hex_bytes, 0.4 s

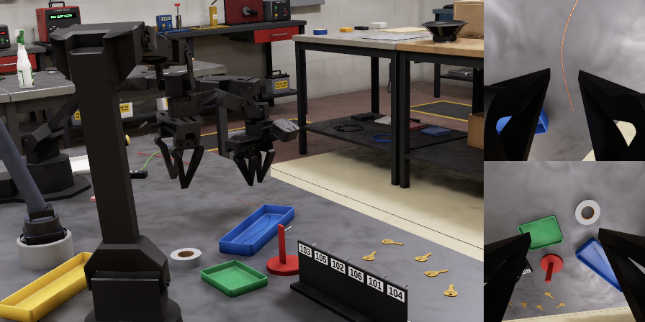R -121 318 1117, -2 100 -2, -35 1 94, 66. L 6 436 1474, 1 100 0, 67 0 74, 28. Camera 497, -2 26 97, 100 6 0

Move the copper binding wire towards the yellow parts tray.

80080080080080080000086783E8AD82C80974D950
